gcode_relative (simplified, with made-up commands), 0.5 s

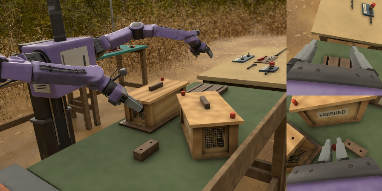R 539 -147 166, 65 38 -66, 51 -86 1, 16. L 603 664 224, 18 75 -63, 97 -24 0, 92. Base. Camera 1011 -995 528, -44 84 -31, 89 44 -8

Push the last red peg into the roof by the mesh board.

T1 G91 G1 X-44.1 Y79.5 Z39.2 A0.0 B-0.1 C16.5 S1.1
